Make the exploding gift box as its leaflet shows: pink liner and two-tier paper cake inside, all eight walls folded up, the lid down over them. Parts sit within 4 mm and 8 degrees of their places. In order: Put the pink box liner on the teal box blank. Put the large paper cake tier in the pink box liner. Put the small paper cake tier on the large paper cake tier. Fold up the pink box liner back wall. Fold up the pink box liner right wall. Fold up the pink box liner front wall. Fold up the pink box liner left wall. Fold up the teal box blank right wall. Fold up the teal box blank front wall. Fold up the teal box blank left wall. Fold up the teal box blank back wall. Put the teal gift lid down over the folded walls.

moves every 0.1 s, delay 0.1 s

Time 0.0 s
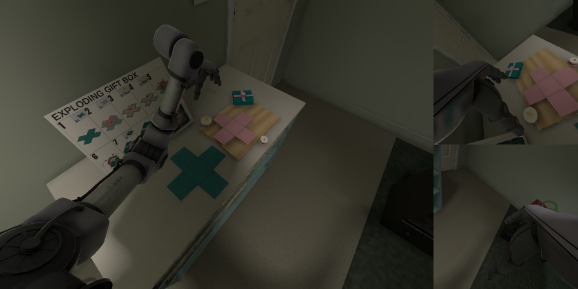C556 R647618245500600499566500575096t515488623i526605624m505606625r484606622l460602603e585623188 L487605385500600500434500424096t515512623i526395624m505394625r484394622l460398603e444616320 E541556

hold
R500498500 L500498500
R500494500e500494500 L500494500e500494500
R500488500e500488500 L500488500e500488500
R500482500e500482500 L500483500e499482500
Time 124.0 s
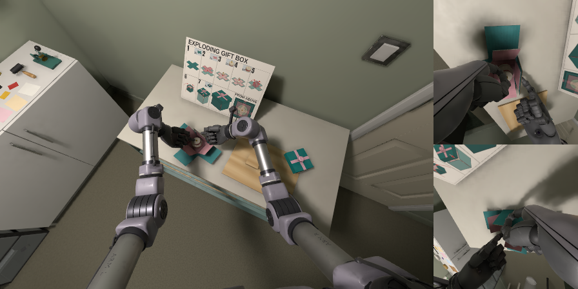C568 R479670332401510495508596527000t532578595i527611621m505540564r489537559l473537555e551645250 L472673329598517493517401499000t533422594i526392622m505460564r489463559l473464554e449632251 E490568

R508501509498501500500
R516500520496502499500i500499500 Li501489495
R524500529494503499500i500499500
R530501533492504498500
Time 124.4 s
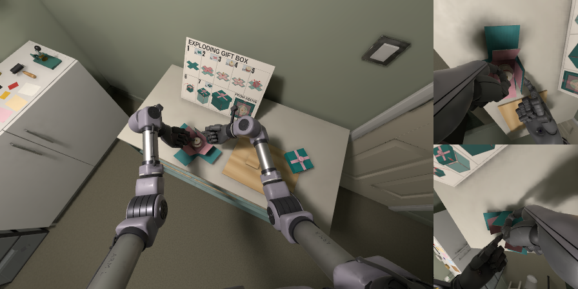C568 R481671335400509496508597524000t532578595i526610621m505540564r489537559l473537555e553644253 L472673329598517493517401499000t533422594i526392622m505460564r489463559l473464554e450632251 E490568

R536505517489506497500i500501500 Li501489495
R538509494488507497500i500501500 L499501498
R538514472486508497500 Li501489495
R534514462486508497500 Li501489495
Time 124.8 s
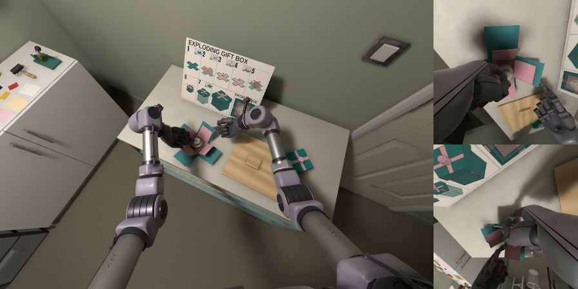C568 R495673342401513502513599509000t532578595i526610621m505540564r489537559l473537555e561641260 L472673329598517493517401499000t533422594i526390621m505460564r489463559l473464554e450633251 E490568

R526514456485508497500
R516515454485507497500
R495513457485507497500
R479511460485507497500
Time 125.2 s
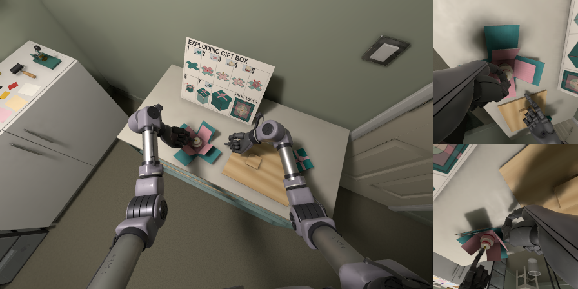C568 R507679326402519511517598487000t532578595i526610621m505540564r489537559l473537555e571647246 L472673329598517493517401498000t533422594i526390621m505460564r489463559l473464554e449633251 E490568

R472508469489505498500
R476505480495502499500
R480501496
R483500506
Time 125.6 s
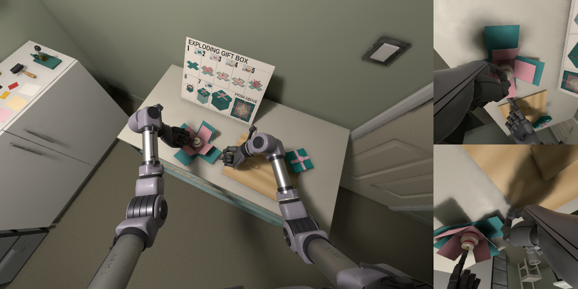C568 R498682314404524516519594471000t532578595i526610621m505540564r489537559l473537555e564650236 L472673329598517493517401498000t533422594i526390621m505460564r489463559l473464554e450633251 E490568

R487495510500500500500
R491490508
R491483508500500502500
R490478510500500504500
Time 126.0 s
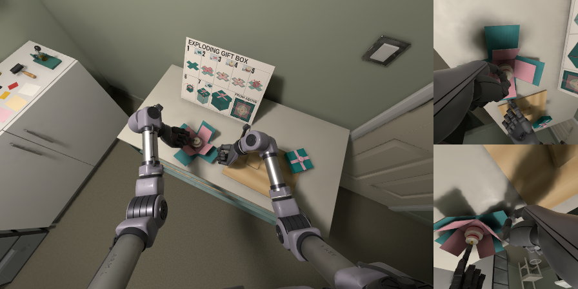C568 R493681316404524516519594471000t532578595i526610621m505540564r489537559l473537555e559650239 L472673329598517493517401498000t533422594i526390621m505460564r489463559l473464554e449633251 E490568

R487476513501500506500
R483479516501500507500
R480486518501500507500i500499500 Li501490496
R480492519501500506500
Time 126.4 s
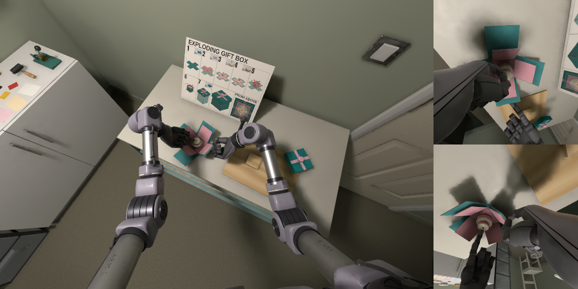C568 R487671322403517516512595472000t532578595i527611621m505540564r489537559l473537555e556648244 L472673329598517493517401498000t533422594i526390621m505460564r489463559l473464554e449633251 E490568

R483498515501500505500
R487501512501500504500i500498501
R494502506 Li501489495
R499501501
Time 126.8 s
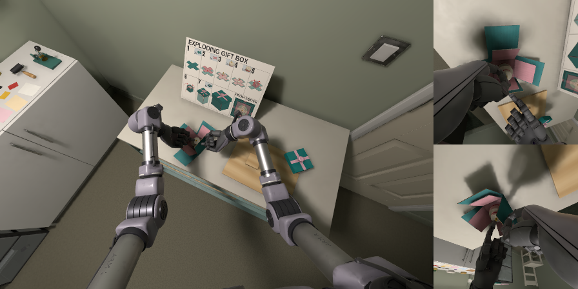C568 R480669328402509515505596473000t532578595i527611621m505540564r489537559l473537555e551645250 L472673329598517493517402498000t533422594i526390622m505460564r489463559l473464554e449633251 E490568

R504500497501500500500
R507500494
R511501491501499499500
R514502488501498499500
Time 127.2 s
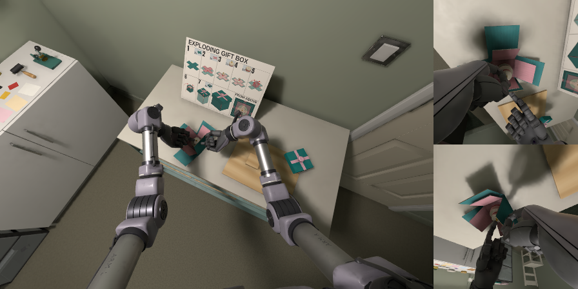C568 R481669328402509515504596474000t532578595i526609622m505540564r489537559l473537555e552646250 L472673329598517493517401498000t533422594i526390622m505460564r489463559l473464554e449633251 E490568

R517501486502498499500
R518501485502498499500i500501500 L500502498i501489494
R519501485502498499500 L502498498
R520501485502497499500 L504493498
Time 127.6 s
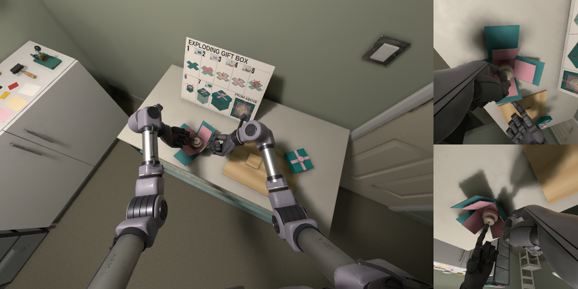C568 R487670323401510513507597476000t532578595i526609622m505540564r489537559l473537555e557648245 L472673329598517493517401498000t533422594i526390622m505460564r489463559l473464554e449633251 E490568

R520499489503496499500 L504487499
R520496495503495498500 L501484499
R518492503504494497500 L498486501i500504502
R514489510505494497500 L494492501i499508504
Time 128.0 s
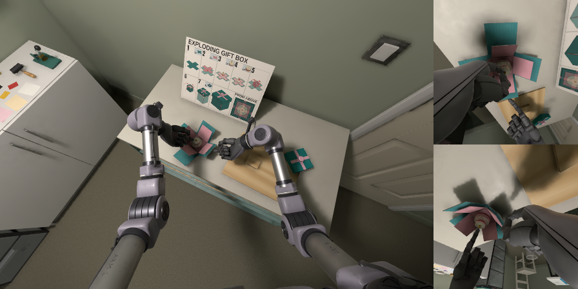C568 R496669318401512509510598480000t532578595i526610622m505540564r489537559l473537555e565649242 L473668329598517493517402499000t533422594i528379616m505460564r489463559l473464554e451633251 E490568

R508489514506493497500 L485497500i499509504
R503491515506493496500 L476501498i499507503
R494494514505494496500 L465506495499498500500
R486497513504495497500 L460509494498494500500
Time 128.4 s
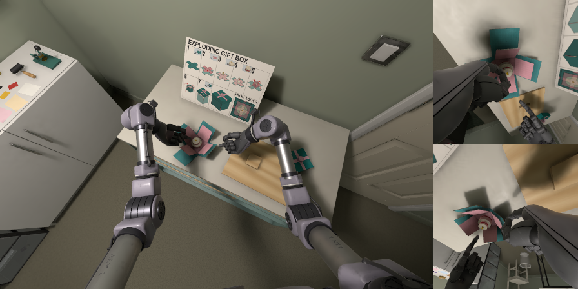C568 R500665323401516500516598489000t532578595i526610622m505540564r489537559l473537555e567646248 L467666328598517493517402499000t533422594i527388620m505460564r489463559l473464554e447633251 E490568

R480499512504496498500 L460513491495489500500
R478500511504496498500 L468514490494486500500
R477502509503496498500 L473515488493484500500
R477503507503497498500 L475515488493483500500
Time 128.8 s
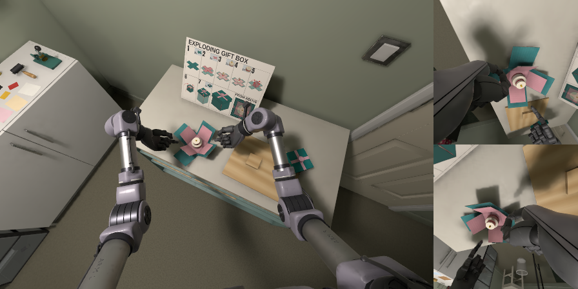C568 R493665327402520495520598496000t532578595i526610622m505540564r489537559l473537555e560644254 L452671325598517505517402507000t533422594i526390621m505460564r489463559l473464554e436636245 E490568

R478505505502498498500 L477514488493483501500
R480506503502498498500 L483514486493483500500
R480507502 L493513483493483500500
R480508500501499499500 L503512479493483500500
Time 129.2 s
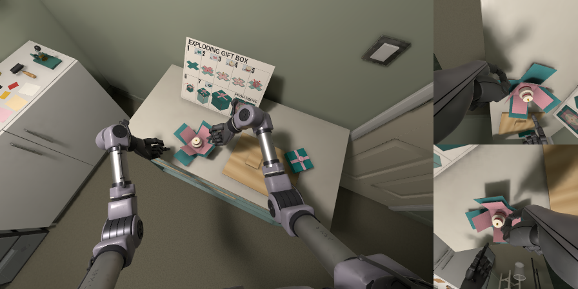C568 R484667330403523491523597500000t532578595i526610622m505540564r489537559l473537555e552642257 L443677321594520527514403521000t533422594i526390621m505460564r489463559l473464554e431641235 E490568

R483508499 L517511475494484501500
R486506500501499500500 L525509474494485500500
R492504500 L520505482496491500500
L507501494499497500500
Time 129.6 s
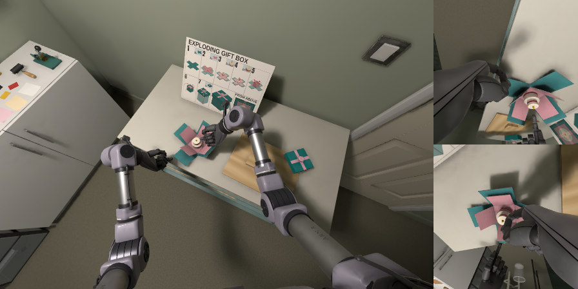C568 R476670329403523490523597502000t532578595i526610622m505540564r489537559l473537555e547641258 L448682312585524547508406533000t533422594i526390621m505460564r489463559l473464554e437648219 E490568

hold
hold
R497502499500500499500 L509501496500500499500
R494503500 L516502493499499500500
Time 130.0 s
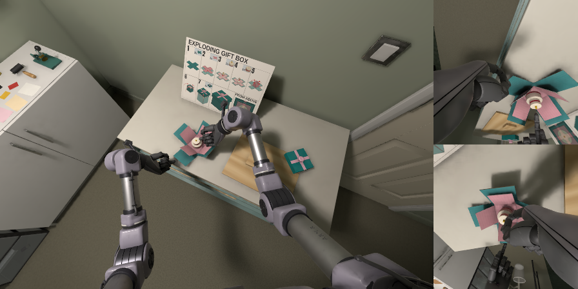C568 R476670329403523490523597502000t532578595i526610622m505540564r489537559l473537555e546641257 L450682311584524549508406534000t533422594i526390621m505460564r489463559l473464554e439649217 E490568

R495502500 L514502494499499500500
hold
hold
hold
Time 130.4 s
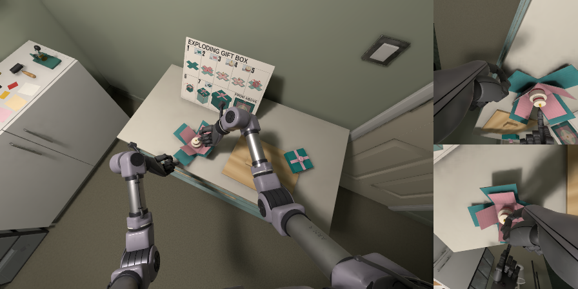C568 R474671329403524490524597502000t532578595i526610622m505540564r489537559l473537555e544641258 L454682309583524549507406534000t533422594i526390621m505460564r489463559l473464554e444650215 E490568

R499504501
R498509501
R499510501
R501508500 L500500501
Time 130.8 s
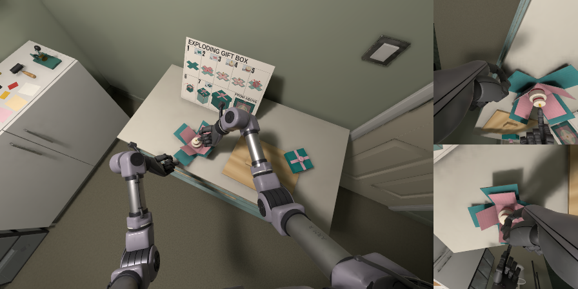C568 R473672330403524490524597503000t532578595i526610622m505540564r489537559l473537555e544641258 L454682309583524549507406534000t533422594i526390621m505460564r489463559l473464554e443650215 E490568

L505500506
Ri500502499 L510499512
Ri501505497 L511495512
Ri501506497 L508491509
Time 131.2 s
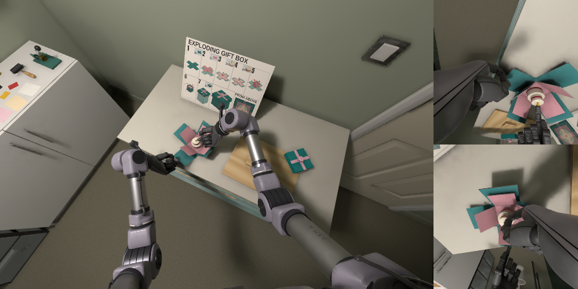C568 R474674330403524490524597503000t532578595i526606623m505540564r489537559l473537555e545641258 L456682311584524549507406534000t533422594i526390621m505460564r489463559l473464554e445650218 E490568

L506483509502500497500
R500500500i501505498 L507478511504500494500
Ri501506498 L509478514505500492500
L512480517505500491500
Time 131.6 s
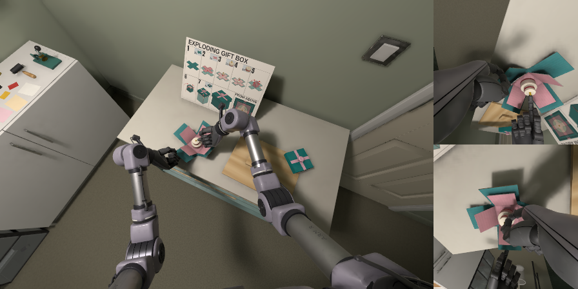C568 R474674330403524490524597503000t532578595i526606622m505540564r489537559l473537555e545641258 L459676316584520550503405532000t533422594i526390621m505460564r489463559l473464554e447649221 E490568

L514485521505500491500
R501500499i501506498 L515492521505500492500
Ri501507498 L513498518504500493500
Ri501507498 L511502513503500494500i500501501
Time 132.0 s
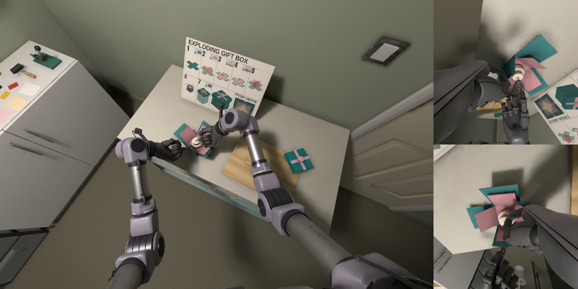C568 R474674330403524490524597503000t532578595i526607622m505540564r489537559l473537555e545641258 L464669324586506551492404525000t533422594i527389621m505460564r489463559l473464554e447647226 E490568

Ri501508497 L505502507
Ri501509497 L500501500
R500502499500500500500i501509496 L492501489502501502500
L484502479503503504500
